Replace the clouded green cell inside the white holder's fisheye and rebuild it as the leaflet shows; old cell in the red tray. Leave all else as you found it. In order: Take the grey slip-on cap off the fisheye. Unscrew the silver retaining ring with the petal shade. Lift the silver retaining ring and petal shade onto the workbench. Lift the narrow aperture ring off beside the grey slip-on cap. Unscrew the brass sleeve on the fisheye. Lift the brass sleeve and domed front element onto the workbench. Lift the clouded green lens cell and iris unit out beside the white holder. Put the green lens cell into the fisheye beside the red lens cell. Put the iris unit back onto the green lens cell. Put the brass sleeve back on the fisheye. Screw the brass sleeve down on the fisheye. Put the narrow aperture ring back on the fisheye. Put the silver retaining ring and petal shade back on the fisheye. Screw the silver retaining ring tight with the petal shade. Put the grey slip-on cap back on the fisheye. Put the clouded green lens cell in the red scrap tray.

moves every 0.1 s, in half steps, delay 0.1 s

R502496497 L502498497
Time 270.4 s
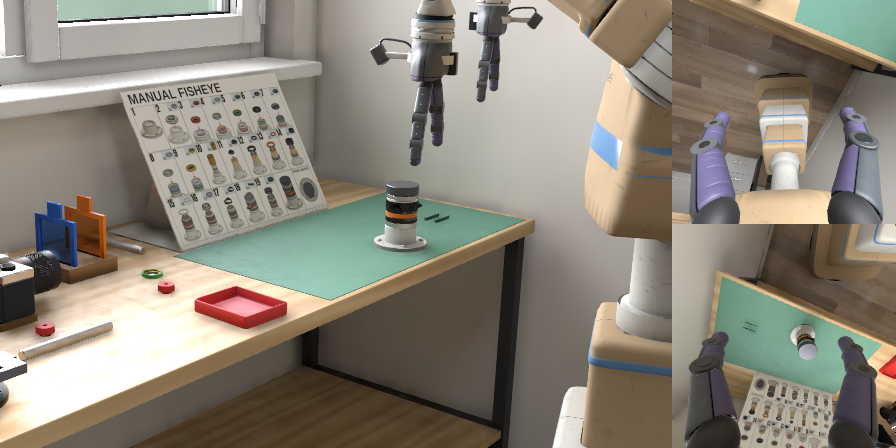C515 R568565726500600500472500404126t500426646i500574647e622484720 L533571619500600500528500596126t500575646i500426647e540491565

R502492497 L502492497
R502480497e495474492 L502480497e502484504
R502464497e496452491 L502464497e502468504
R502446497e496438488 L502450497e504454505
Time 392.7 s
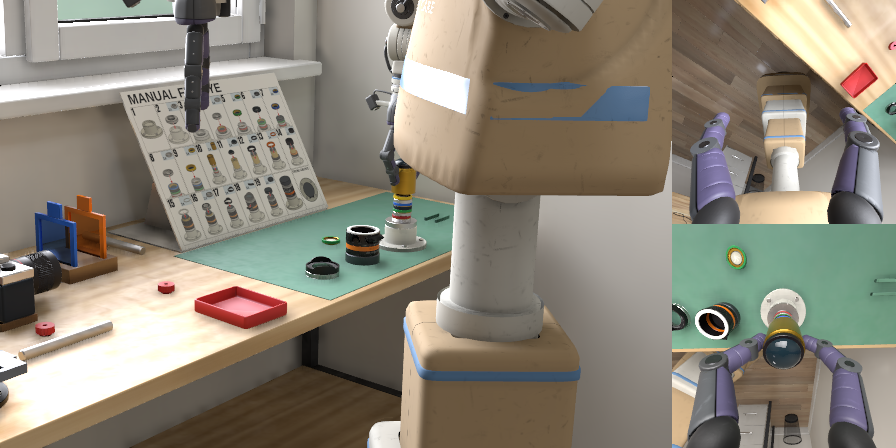C515 R532603716500600500564500576037t500473645i500526646e563497687 L463548546500600500494500600126t500575646i500426647e488468498

hold
R500500497
R500504497
R500506497
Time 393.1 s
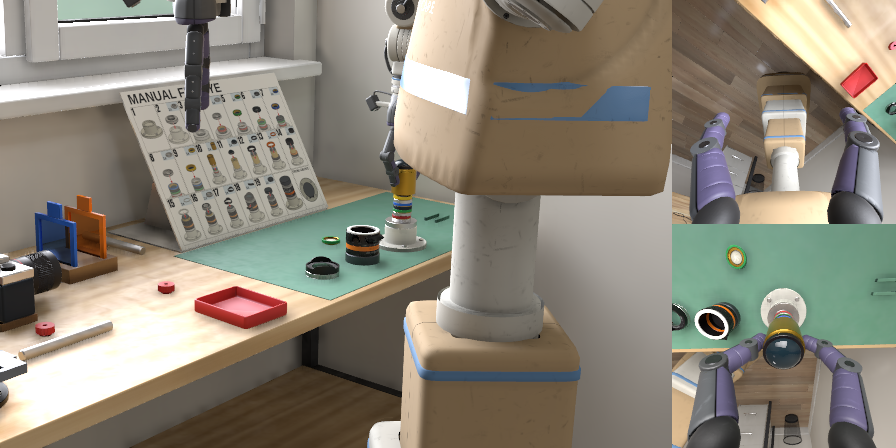C515 R532604716500600500565500576037t500473645i500526646e563497687 L463548546500600500494500600126t500575646i500426647e488468498

R502506496e485496504
R502506496e485494504
R503506498e485496504
R502506499
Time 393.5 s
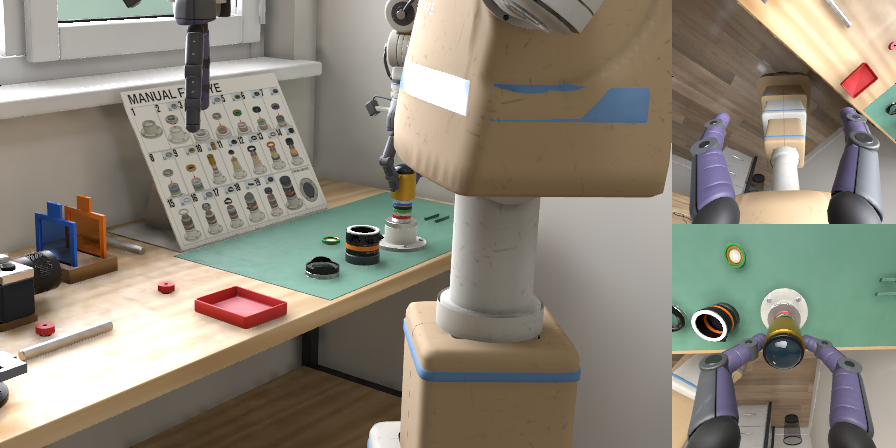C515 R532606715500600500565500576037t500473645i500526646e561497687 L463548546500600500494500600126t500575646i500426647e488468498

R502508499
R502508499
R503508498
R503506498
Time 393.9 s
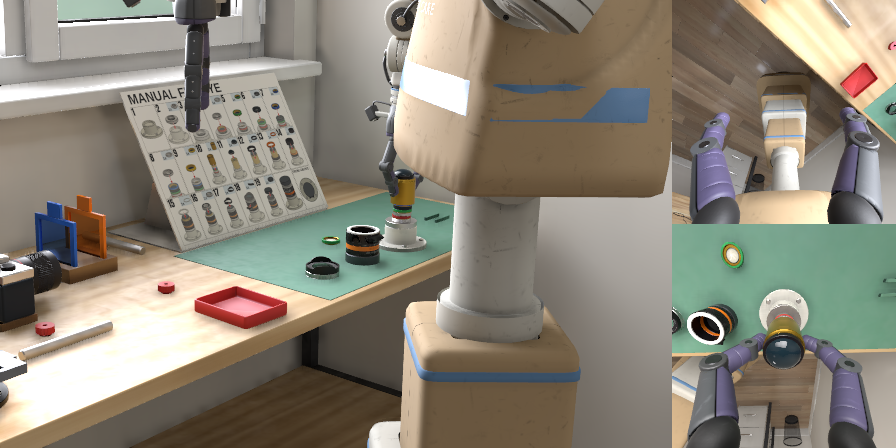C515 R532609716500600500564500576037t500473645i500526646e559497688 L463548546500600500494500600126t500575646i500426647e488468498

R502506499
R502506499e485500504
R502506496e481498505
R502508496
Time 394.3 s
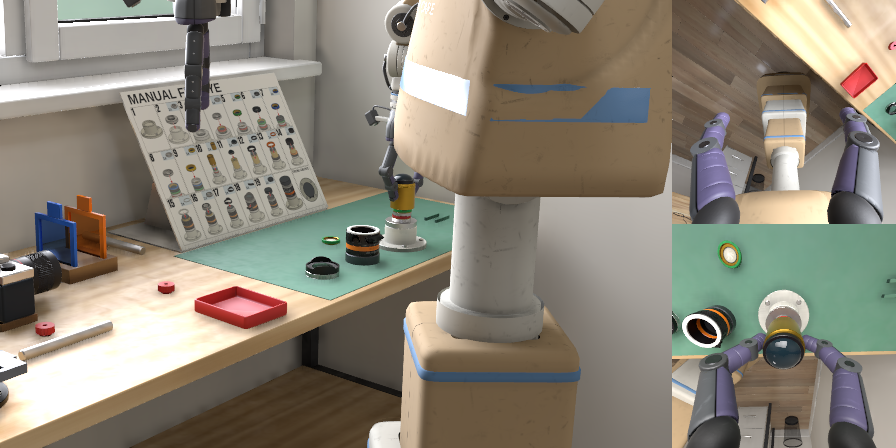C515 R532611716500600500565500576037t500473645i500526646e557498688 L463548546500600500494500600126t500575646i500426647e488468498

R500508497
R502506499
R503506498
R503506498e482502503
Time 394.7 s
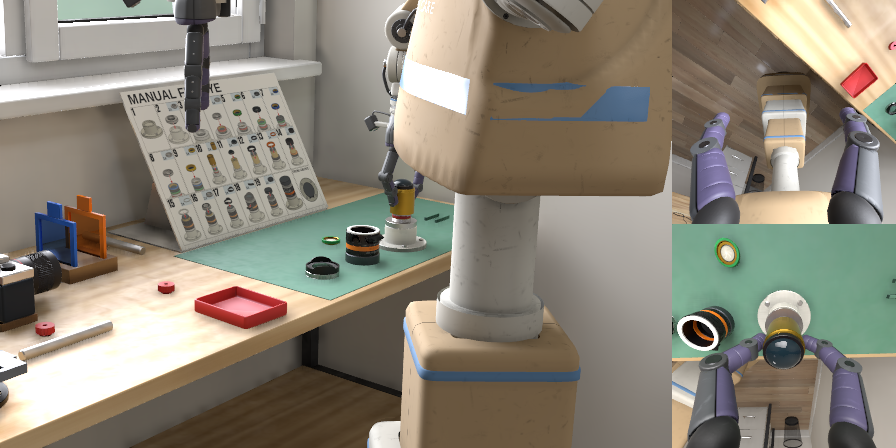C515 R532613715500600500565500576037t500473645i500526646e555498689 L463548546500600500494500600126t500575646i500426647e488468498

R502506499e482500503
R502506499e482504503
R500506497
R502506496
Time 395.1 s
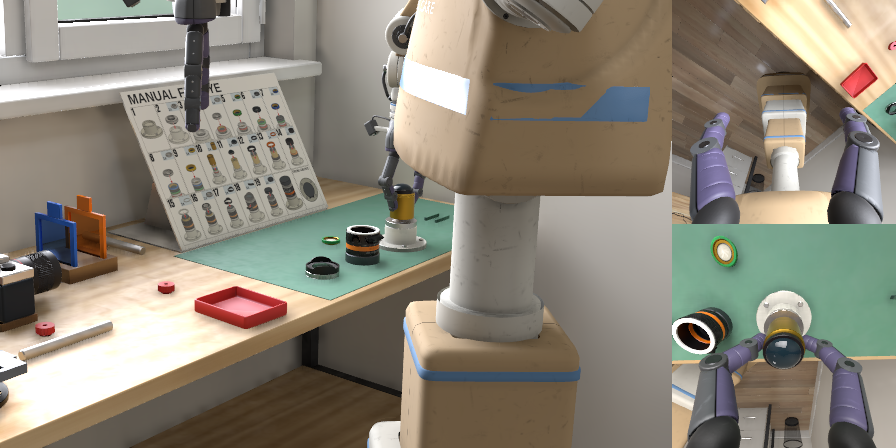C515 R532615716500600500565500576037t500473645i500526646e553499690 L463548546500600500494500600126t500575646i500426647e488468498

R503506498
hold
R503496498
Rt500526490
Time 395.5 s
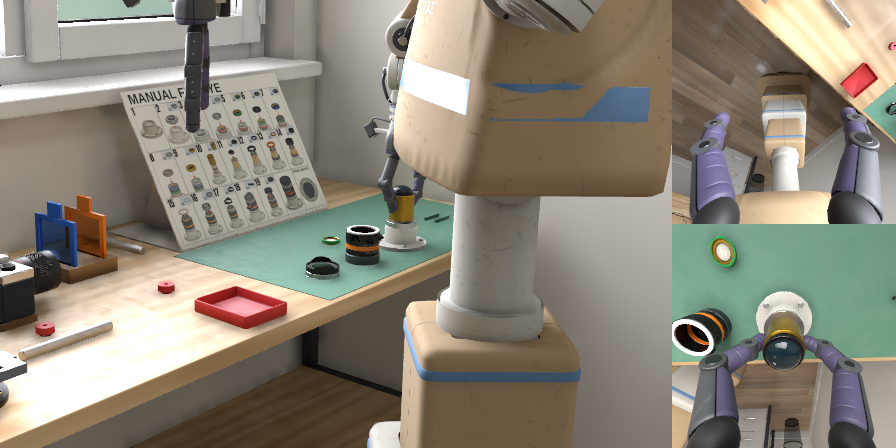C515 R532616715500600500565500576037t500473645i500526646e552499690 L463548545500600500494500600126t500575646i500426647e488468498

hold
hold
hold
hold
R502498496500514500500t500523492i500465484
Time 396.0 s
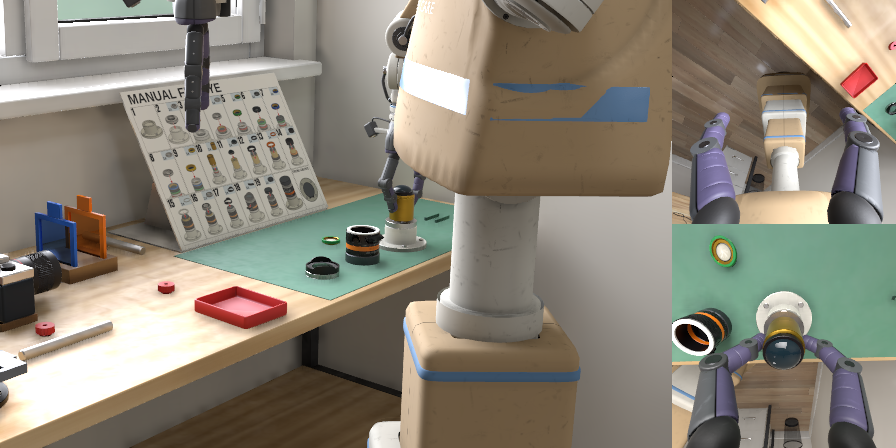C515 R532616716500600500565500576037t500473645i500526646e552499690 L463548546500600500494500600126t500575646i500426647e488468498

R500498497501554502500t500519494i500470488
R502498499501592502500t500515496i500475491
R502500499501610502500t500513497i500478493
R503500498500610500500t500512497i500481494
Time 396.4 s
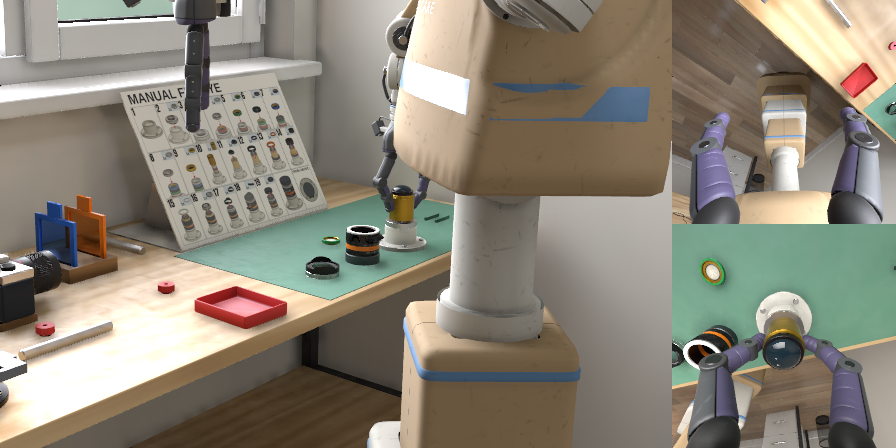C515 R532616716500600500587500550037t500473645i500526646e553500690 L463548546500600500494500600126t500575646i500426647e488468498

R503498498500612500500t500511497i500483495
R503498498498616501500i500484495
R504500499500614500500t500510498i500485496
R504498499500614500500
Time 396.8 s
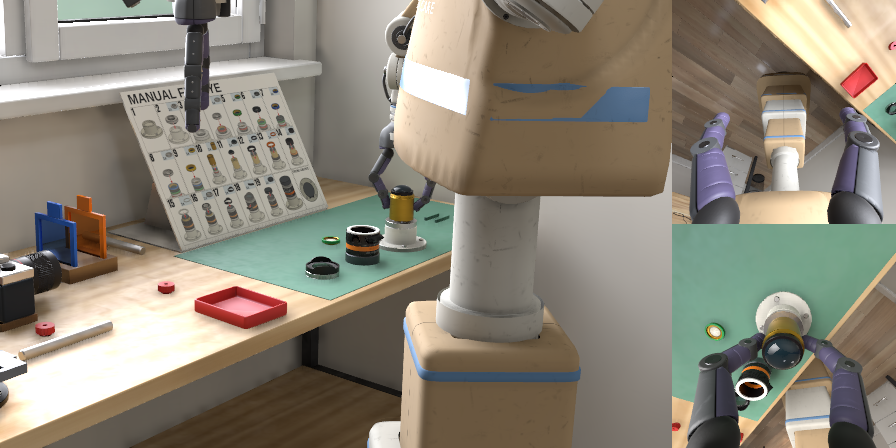C515 R532616715500600500596500474038t500472646i500526646e556501689 L463548546500600500494500600126t500575646i500426647e488468498

R505498496500612500500t500510498i500486496
R505500496500614500500t500510498
R505500496500616500500
R505498496500614500500t500510498i500487497
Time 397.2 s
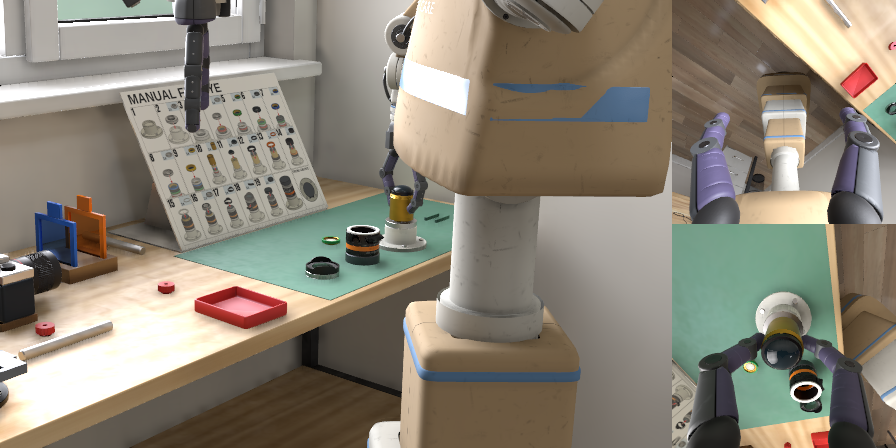C515 R532616715500600501548501412038t500471646i500526646e558504688 L463548546500600500494500600126t500575646i500426647e488468498

R505498496500612500500
R506498495499612498500
R506498495499614498500
R506500495500612500500
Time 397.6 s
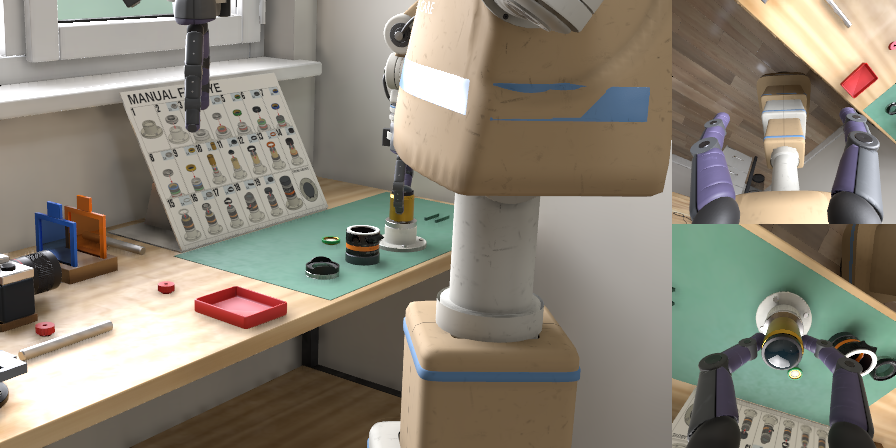C515 R531616715500600501470501405038t500471646i500526646e561507688 L463548546500600500494500600126t500575646i500426647e488468498

R506500495500612500500
R504498495500614500500
R504498495499616498500
R504498495499614498500
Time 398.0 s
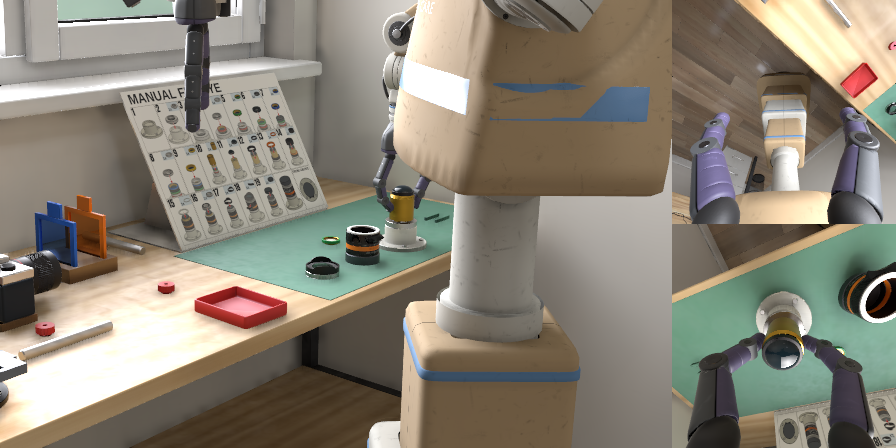C515 R531616715501600501411501455038t500471646i500526646e563511687 L463548546500600500494500600126t500575646i500426647e488468498

R504498495498614501500
R504498495500614500500
R502498496500614500500
R503498498498614501500
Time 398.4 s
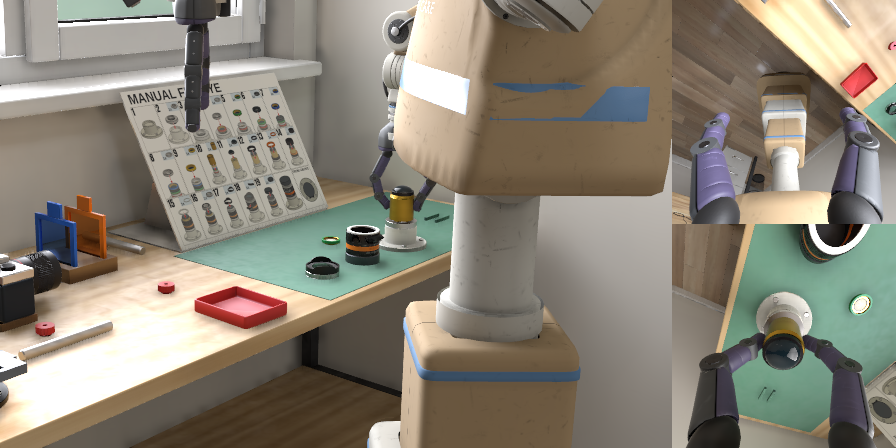C515 R531616716501600500405501533038t500472646i500527646e565516686 L463548546500600500494500600126t500575646i500426647e488468498

R502498496498612501500
R502500496500602500500t500505499i500491498
R502500496500558500500t500501500i500498500
R503498498t500498500i500501500
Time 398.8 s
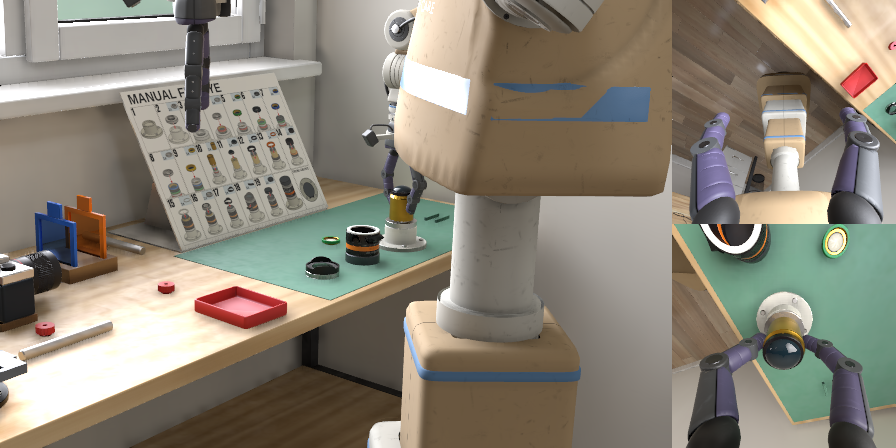C515 R531616716501600499455501589039t500472646i500527646e566521684 L463548546500600500494500600126t500575646i500426647e488468498

Rt500496500i500503500
R502498499500484500500t500496500i500503500
R502498499500444500500
R502498499500406500500
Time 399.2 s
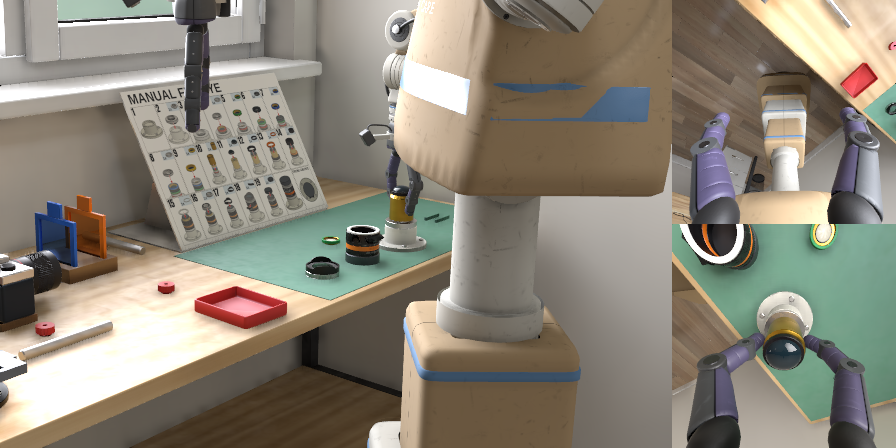C515 R531616716501600499460501591045t500468646i500530646e566521684 L463548546500600500494500600126t500575646i500426647e488468498

R503498498500388500500
R503498498498386501500
R503500498498386501500
R503500498500382500500
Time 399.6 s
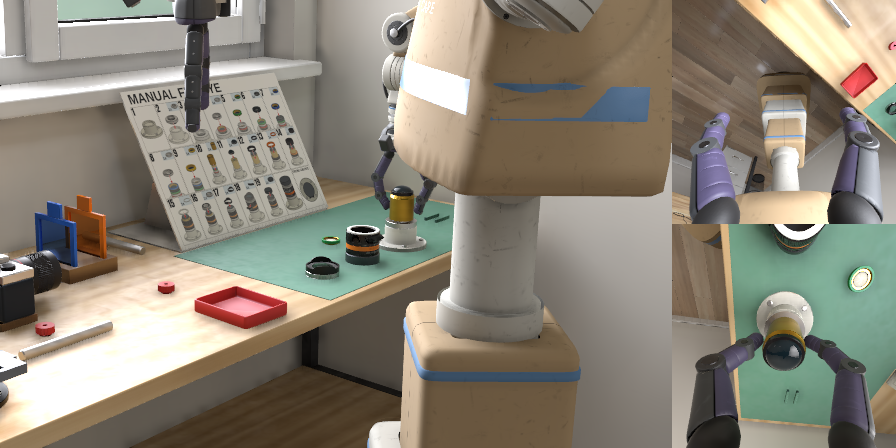C515 R532617716501600499409502542047t500467646i500531646e563515686 L463548546500600500494500600126t500575646i500426647e488468498

R502498496500382500500
R502498499498384501500
R502498499498384501500
R503498498498386501500
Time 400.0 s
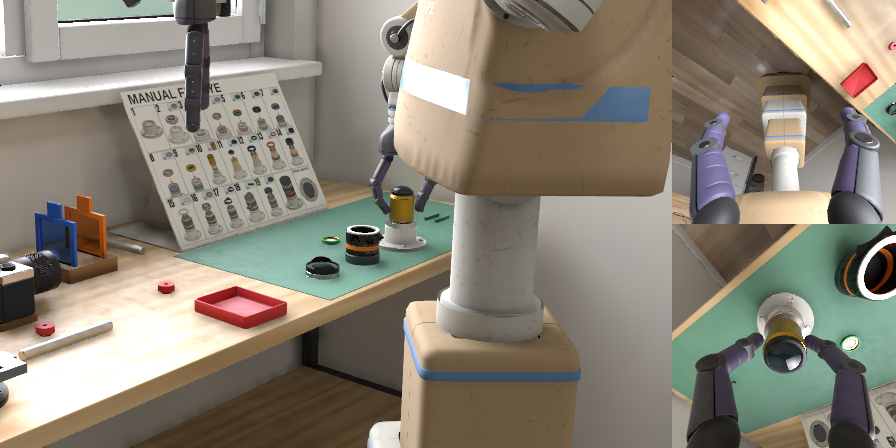C515 R532617716502600499408501460048t500467646i500531646e559509688 L463548546500600500494500600126t500575646i500426647e488468498

R502498496498388501500
R503500498500386503500
R503500498500384503500
R502498499498384501500
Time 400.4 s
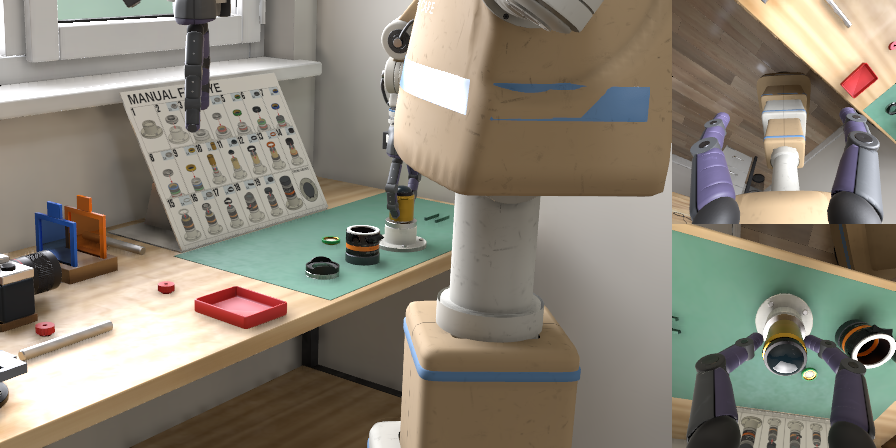C515 R532618716501600499466500406048t500467646i500531646e555504689 L463548546500600500494500600126t500575646i500426647e488468498

R502498499498382501500
R503498498498384501500
R503498498500386503500
R502500499500386503500
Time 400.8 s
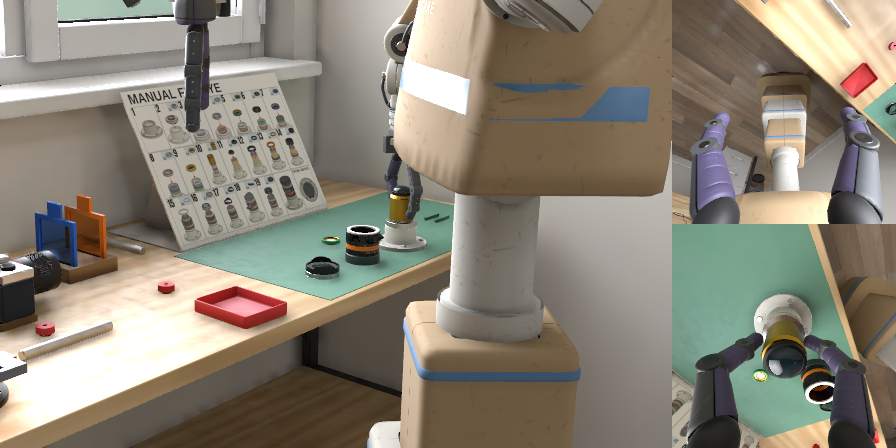C515 R532618716501600498547498412048t500467646i500531646e550501690 L463548546500600500494500600126t500575646i500426647e488468498

R503500498498386501500
R503498498498382501500
R502498499498382501500
R502498499498400501500t500505500i500495500
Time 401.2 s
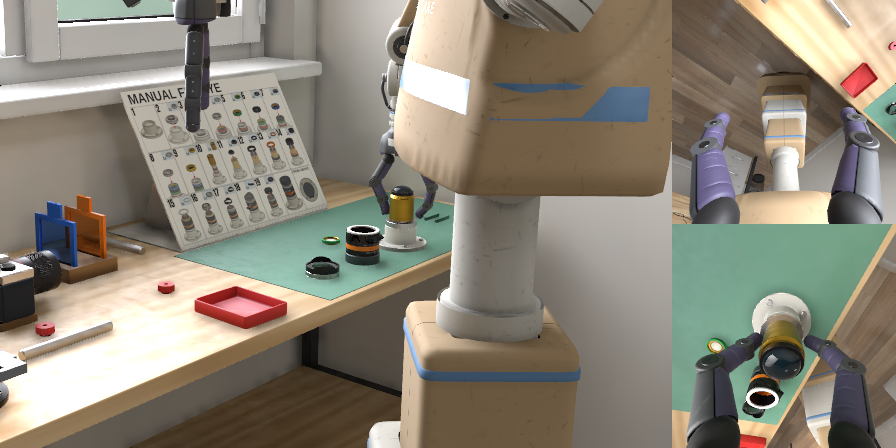C515 R532619716501600498597498475048t500467646i500531646e546499690 L463548546500600500494500600126t500575646i500426647e488468498

R503498498498440501500
R503498498t500502500i500495500
R503498498500500500500t500500499i500495500
R503496498500518500500t500503499i500498499
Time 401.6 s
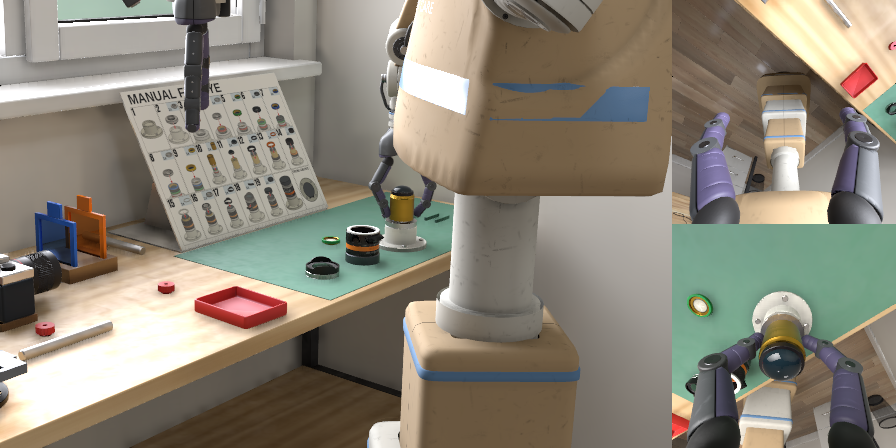C515 R532619716502600498598499522041t500469647i500527646e544499691 L463548546500600500494500600126t500575646i500426647e488468498

R503498498502558499500t500508498i500494498
R503498498503594500500t500511498i500489497
R503496498504612499500t500511498i500488497
R504496499502616499500
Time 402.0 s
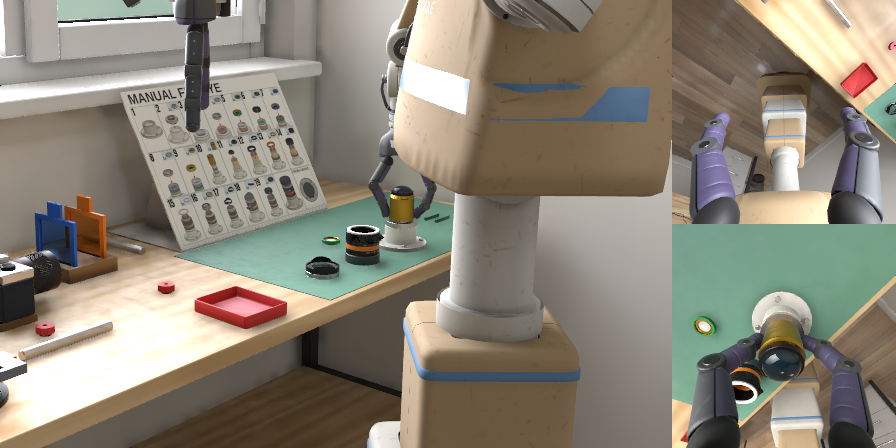C515 R532619715501600498599499486039t500470646i500525646e545499691 L463548546500600500494500600126t500575646i500426647e488468498

R504498499502614499500
R504498499503618498500
R504496499503618498500
R504498499502618499500
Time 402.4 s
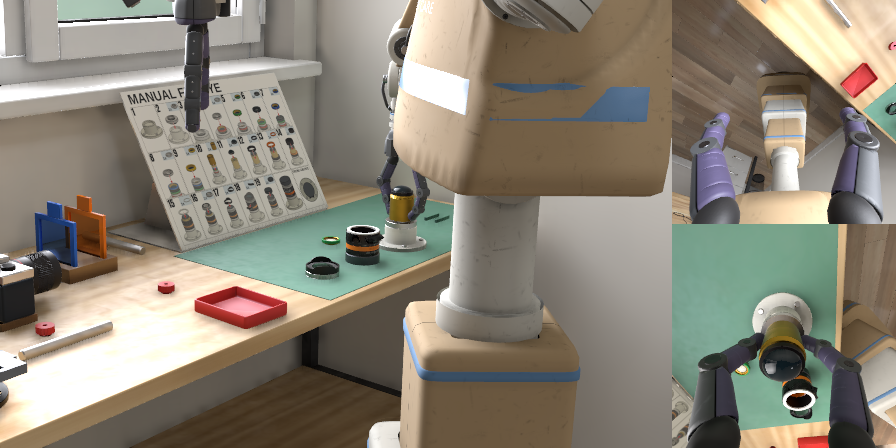C515 R532619715500600499557499418038t500471646i500525646e547500690 L463548546500600500494500600126t500575646i500426647e488468498

R504498499502618499500
R506498498503614498500
R506498498503616498500
R506498498502616499500
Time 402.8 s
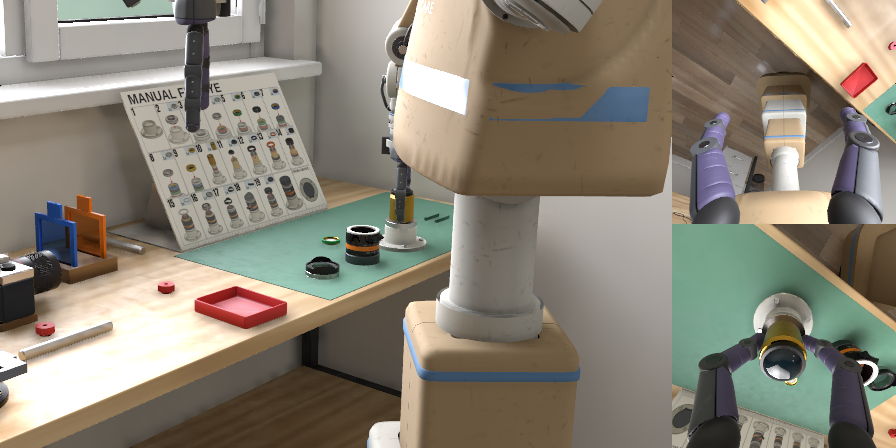C515 R531620715501600500477500403038t500471646i500526646e549501690 L463548546500600500494500600126t500575646i500426647e488468498

R506498498502616499500
R506498498503616498500
R506498498503614498500
R506498495502616499500
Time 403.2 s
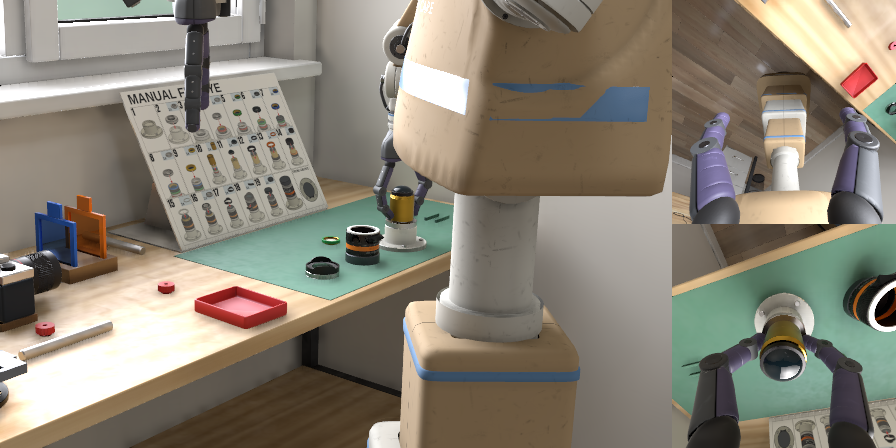C515 R531620716502600501413502451038t500472646i500527646e551502690 L463548546500600500494500600126t500575646i500426647e488468498

R505498496502614499500
R505498496502614499500
R505496496502616499500
R505496496502618499500
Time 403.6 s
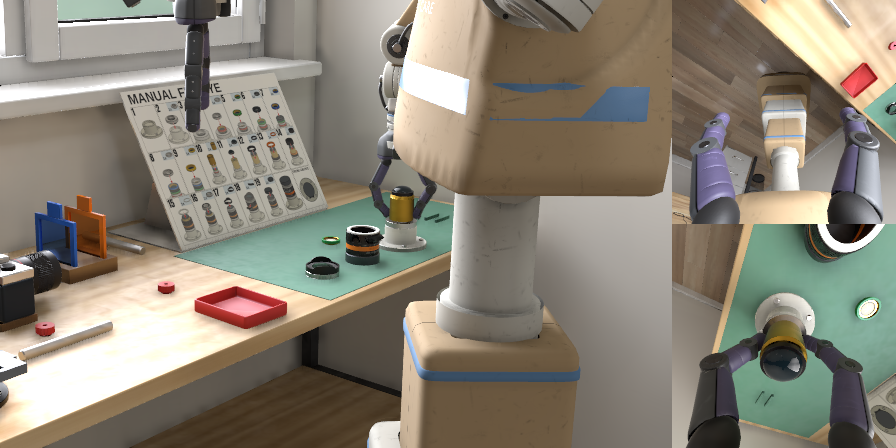C515 R531620716502600500405502530038t500472646i500527646e553504690 L463548546500600500494500600126t500575646i500426647e488468498

R505498496502618499500
R505498496502602499500t500504499i500491498
R505498496502558499500t500501500i500498500
Rt500498500i500501500
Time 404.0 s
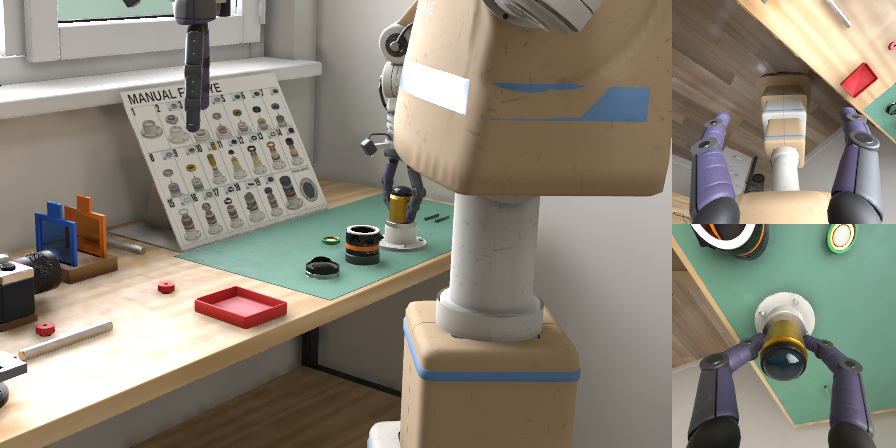C515 R532620716503600500455501589039t500472646i500527646e556507689 L463548546500600500494500600126t500575646i500426647e488468498

Rt500496500i500503500
Ri500503500
hold
hold
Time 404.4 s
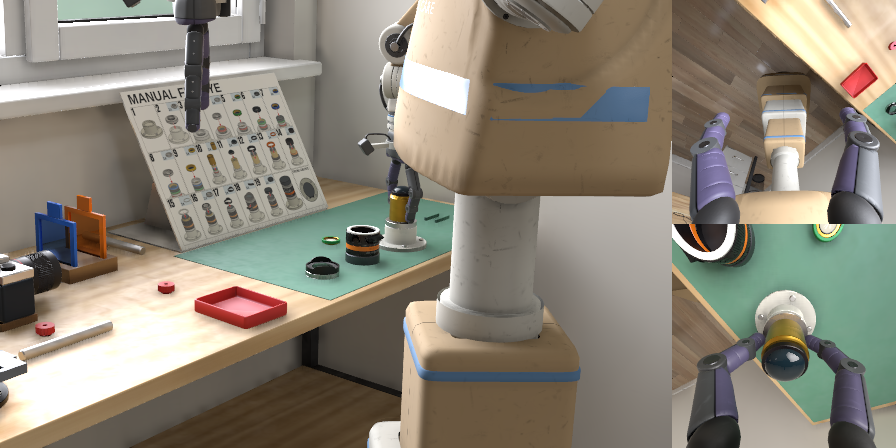C515 R532620715503600500464501593046t500469646i500531646e556507689 L463548546500600500494500600126t500575646i500426647e488468498

R500496497498486501500
R500496497498444504500
R502494499498406507500
R503494498499388506500t500499500
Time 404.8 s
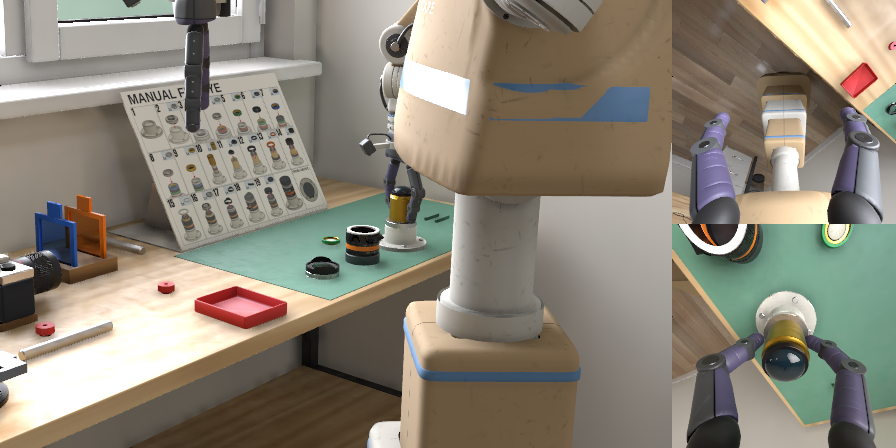C515 R532620715502600499449502586047t500468646i500532646e555507689 L463548546500600500494500600126t500575646i500426647e488468498

R502496499500386503500
R500496497500384500500
R500496497500384500500
R500496497500382500500
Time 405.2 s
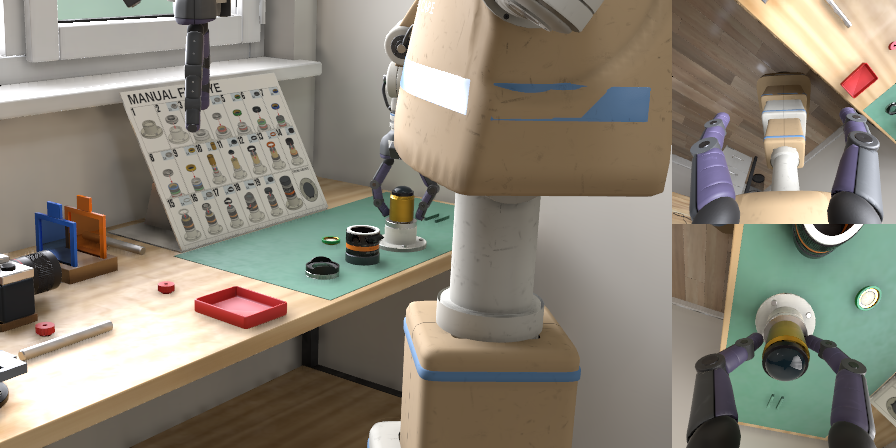C515 R532620715501600499403501523048t500467646i500532646e552503690 L463548546500600500494500600126t500575646i500426647e488468498

R502496499501384502500
R502496499501386502500
R502496499500386500500
R500496497500384500500
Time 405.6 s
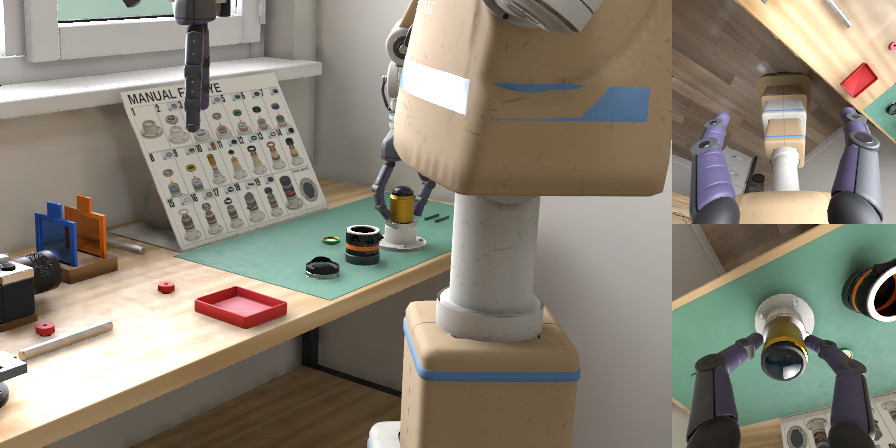C515 R532619715500600500418500443048t500467646i500532646e548500690 L463548546500600500494500600126t500575646i500426647e488468498

R500496497500384500500
R502496499500386500500
R502496499500382500500
R502496499501386502500
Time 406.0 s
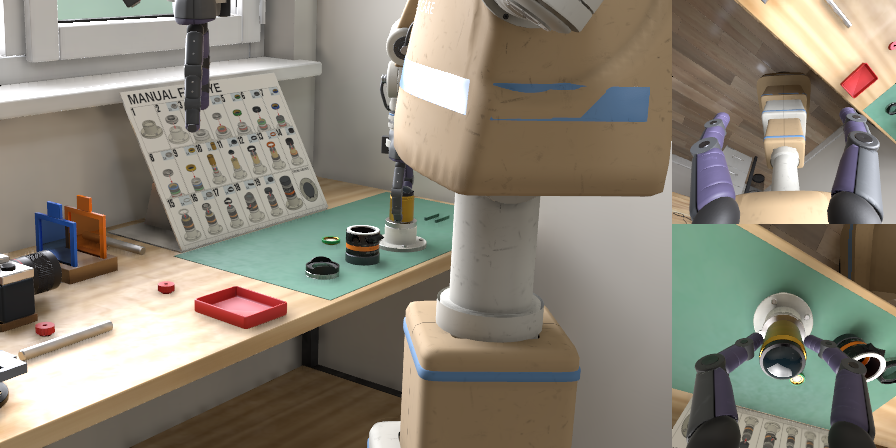C515 R532619715501600500487500401048t500467646i500532646e545499691 L463548546500600500494500600126t500575646i500426647e488468498

R502498496501384502500
R502498499500384500500
R502496499500386500500
R502496499500386500500
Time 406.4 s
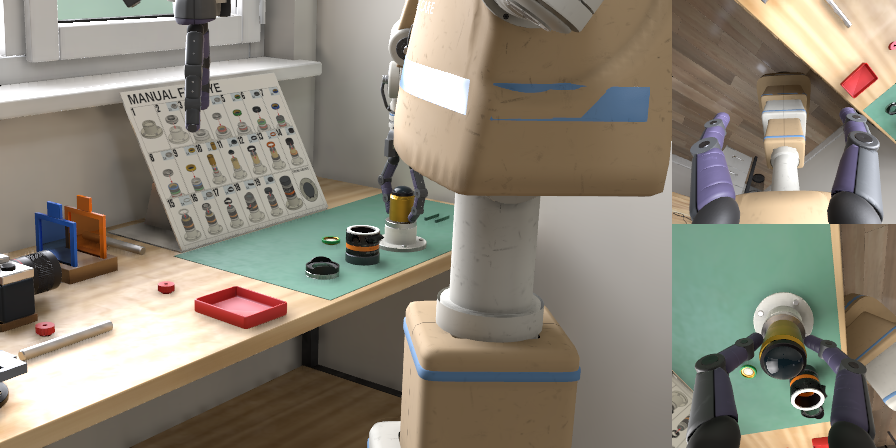C515 R531620715500600500565500424048t500467646i500532646e543498691 L463548546500600500494500600126t500575646i500426647e488468498

R500496497501384502500
R500496497501384502500
R502496499500400500500t500505500i500495500
R502496499500440500500
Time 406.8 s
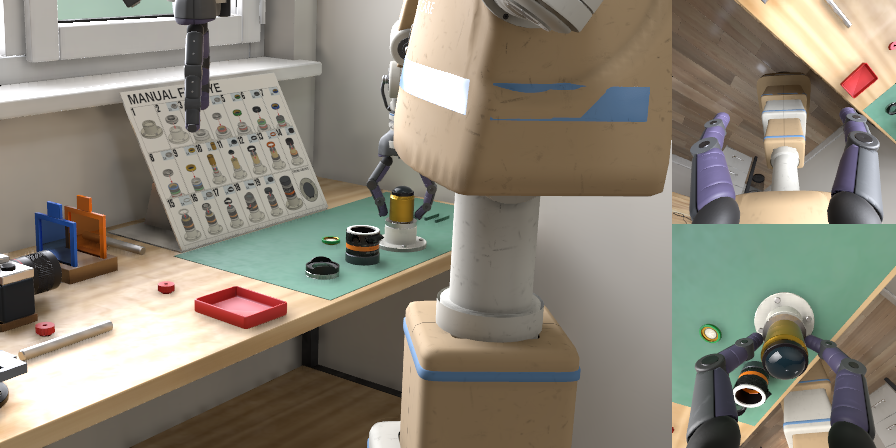C515 R531619715500600500600500496048t500467646i500532646e541497691 L463548546500600500494500600126t500575646i500426647e488468498

Rt500505500i500495500
Rt500502500i500501500
R502496499500516500500t500503499i500495499
R503498498500558500500t500506498i500489497
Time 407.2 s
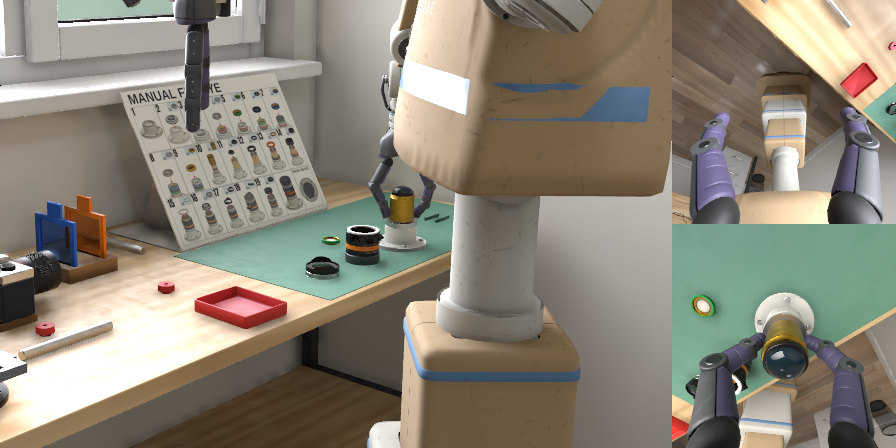C515 R531619715500600500598500522042t500471646i500530647e540497691 L463548546500600500494500600126t500575646i500426647e488468498

R503498498500596500500t500509497i500485496
R503496498500614500500t500508498
R502496499500616500500t500509498i500487497
R500496497500614500500
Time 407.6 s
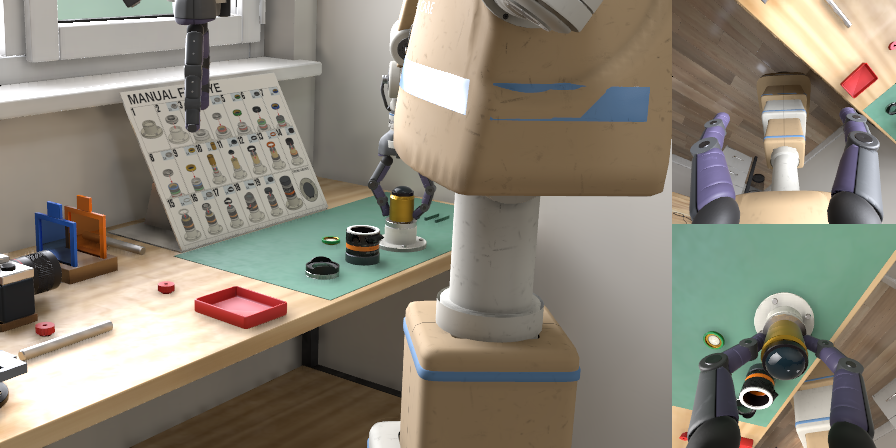C515 R531619715500600500594500465039t500473646i500528646e541498691 L463548546500600500494500600126t500575646i500426647e488468498

R500496497500616500500
R503496498500618500500
R503496498500616500500
R502496496500616500500
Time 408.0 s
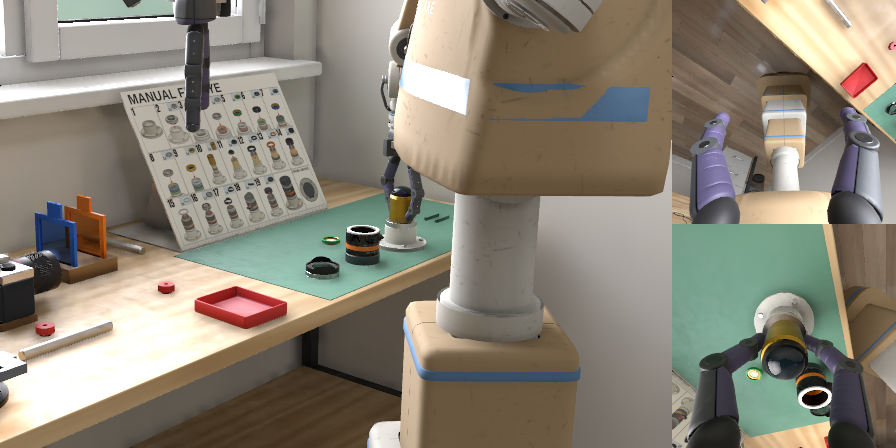C515 R531619716500600500539500408038t500472646i500527646e542498691 L463548546500600500494500600126t500575646i500426647e488468498

R500496497500616500500
R502496499500616500500
R502496499500616500500
R500496497500618500500
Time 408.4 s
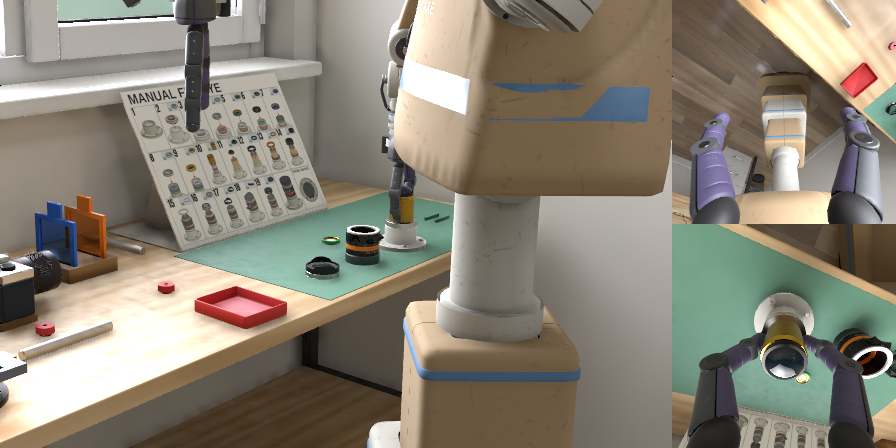C515 R531619716500600500459500409038t500472646i500527646e543498691 L463548546500600500494500600126t500575646i500426647e488468498

R502496496500614500500
R502498496500616500500
R503496498500616500500
R502496499500616500500
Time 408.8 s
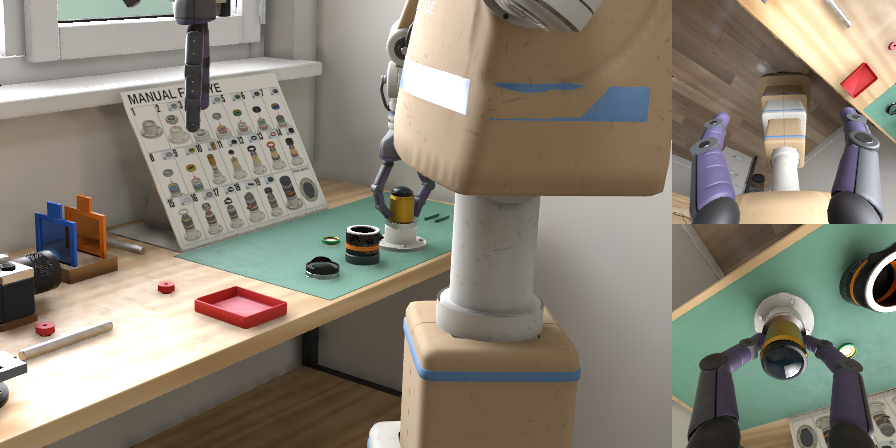C515 R531620716501600500405501469038t500472646i500527646e545499691 L463548546500600500494500600126t500575646i500426647e488468498

R500496497501614502500
R500496497501616502500
R502496499500614500500
R502496499500616500500
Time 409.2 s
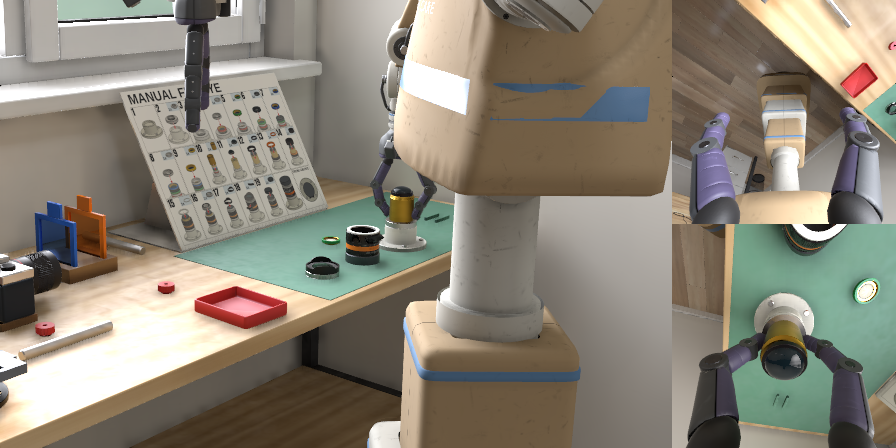C515 R531620716500600500413500549038t500472646i500527646e546500690 L463548546500600500494500600126t500575646i500426647e488468498

R502496499500602500500t500506498i500492498
R502496499501560502500t500501500i500498500
Rt500498500i500501500
Rt500497500i500504500
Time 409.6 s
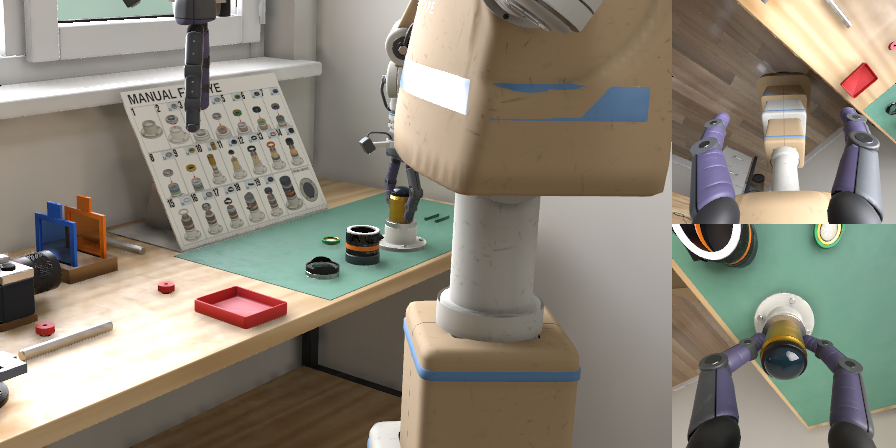C515 R531620716500600500462501592039t500472646i500527646e548501690 L463548546500600500494500600126t500575646i500426647e488468498

R502498496500484500500t500497500
R503498498500444500500
R503496498500408500500
R502496499500390500500
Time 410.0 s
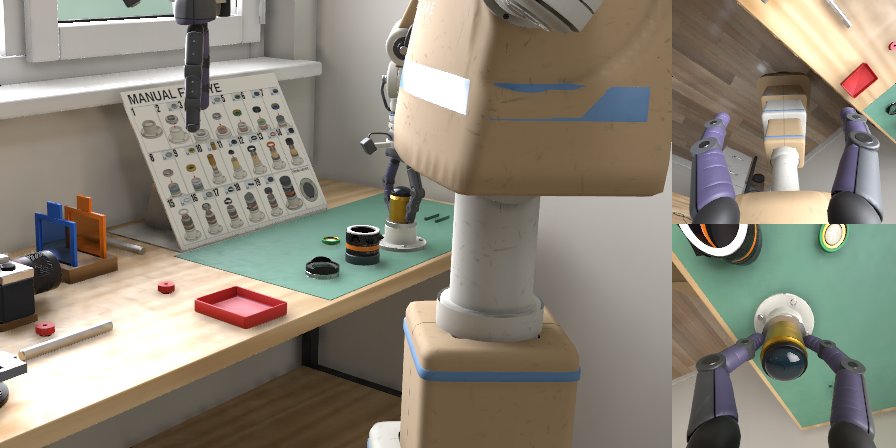C515 R531620716500600500448500585046t500468646i500531646e547500690 L463548546500600500494500600126t500575646i500426647e488468498

R500496497500386500500
R500496497500386500500
R503496498500388500500i500501500
R503496498500388500500
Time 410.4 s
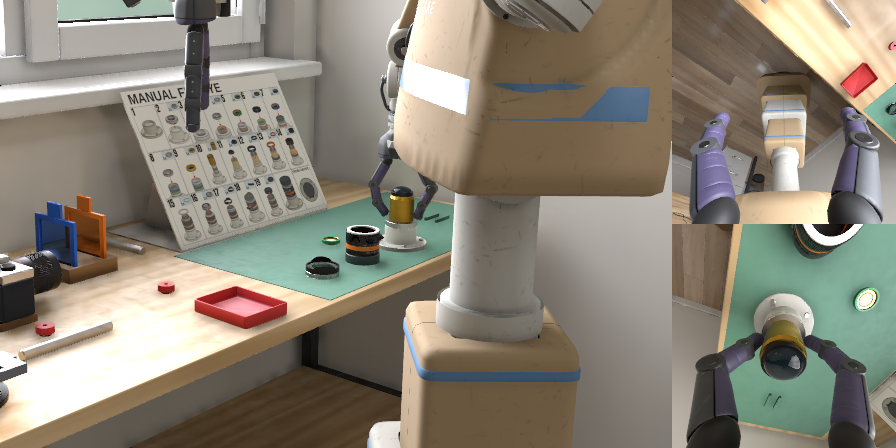C515 R531620716500600500402500521047t500468646i500531646e545499691 L463548546500600500494500600126t500575646i500426647e488468498

R500496497500386500500
R500498497500386500500
R502498499500386500500
R502496499500386500500
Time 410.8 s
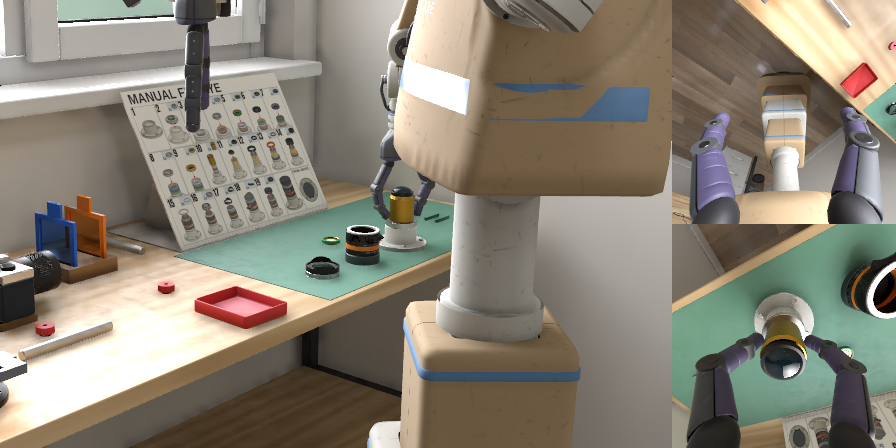C515 R531620715501600500417500444048t500468646i500532646e542498691 L463548546500600500494500600126t500575646i500426647e488468498

R502496499500388500500
R503496498500384500500
R503496498500386500500
R502496499500388500500
